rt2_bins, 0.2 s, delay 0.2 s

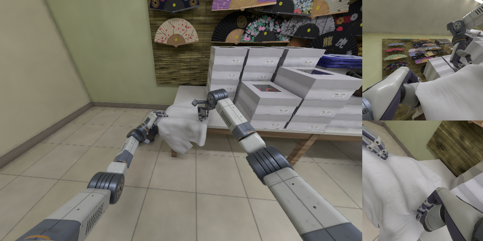R 772 -63 360, 5 2 -100, 94 34 5, 0, tips 16 32 123, 21 44 124, 4 45 124, -13 47 122, -28 49 110. L 787 162 356, 69 -69 -21, -14 15 -98, 0, tips 15 -35 125, 21 -51 126, 3 -49 126, -13 -48 122, -28 -49 109. Base. Head 5 34. Camera 137 7 774, 82 7 -56, 8 -100 0

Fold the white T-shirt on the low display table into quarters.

0 129 122 148 136 120 128 255 128 128 128 128 128 128 128 128 128 128 128 128 128 128 128 127 126 148 139 144 124 254 128 128 128 128 128 128 128 128 128 128 128 128 128 128 128 128 128 128 128 128
